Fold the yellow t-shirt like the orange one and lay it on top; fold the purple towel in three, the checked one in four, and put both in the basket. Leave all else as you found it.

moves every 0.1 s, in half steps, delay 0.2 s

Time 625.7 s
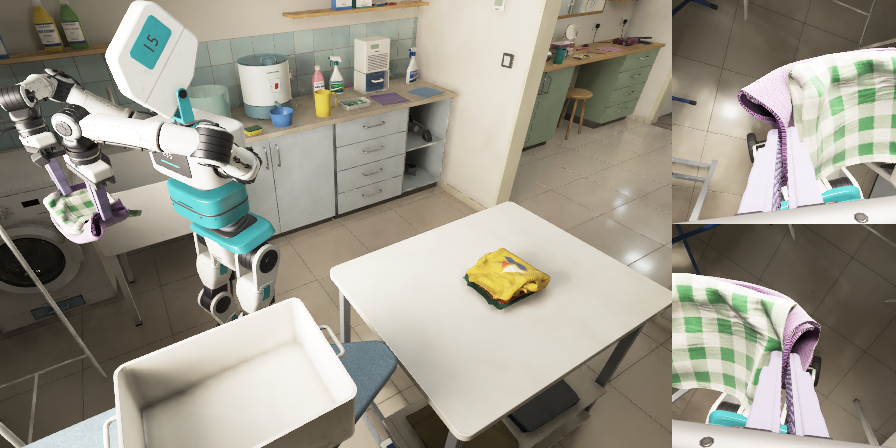C535 R300638499514599490421517559006e269583577 L343639468486598510421482559007e426587459

B501500502
B502500505
B504500507
B505500509
B506500511
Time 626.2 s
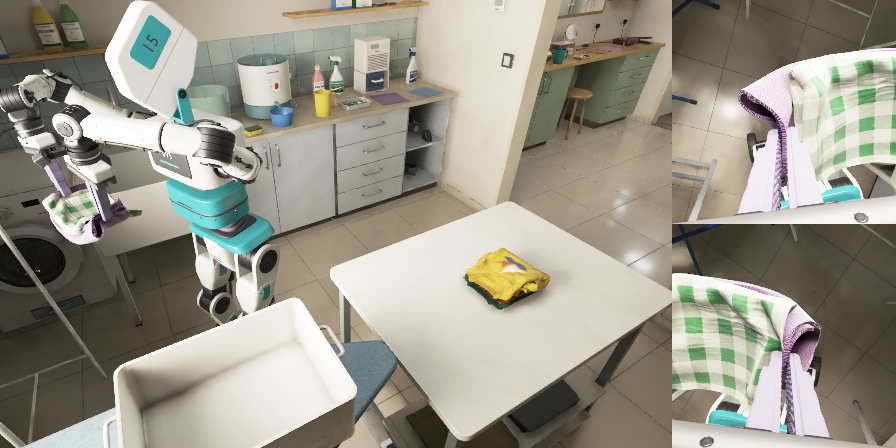C535 R301638498514599490420517558006e269583575 L344638467486598510420483558007e427587459

B507500514
B508500515
B508500516
B508500516
B508500517
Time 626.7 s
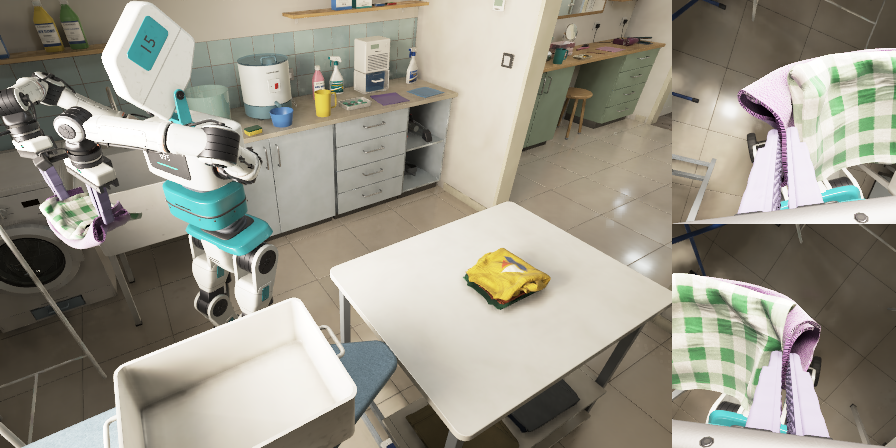C535 R302638491514599491418517554006e266583567 L346638462485598509418483554007e430587458

B508500516
B508500516
B507501514
B507501513
B506500511
